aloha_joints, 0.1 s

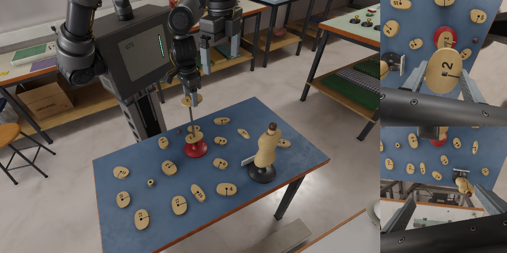R joints 150 -13 -143 73 -29 74 -171, 528 0 534, 0 0 -100, 0 100 0, 110. L joints 127 -1 -108 121 -56 23 -76, 368 6 318, 0 0 -100, -95 32 0, 58. Torso joints 763. Base. Camera 861 -409 809, -56 44 -71, 70 71 -11
[2.208, -0.010, -1.877, 2.107, -0.979, 0.394, -1.332, 0.53, 2.620, -0.228, -2.504, 1.274, -0.515, 1.283, -2.978, 1.00, 0.763, 0.000, 0.000, 0.000]

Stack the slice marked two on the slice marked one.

[2.194, -0.036, -1.873, 2.104, -0.974, 0.375, -1.333, 0.49, 2.619, -0.230, -2.503, 1.272, -0.515, 1.284, -2.978, 1.00, 0.763, 0.000, 0.000, 0.000]
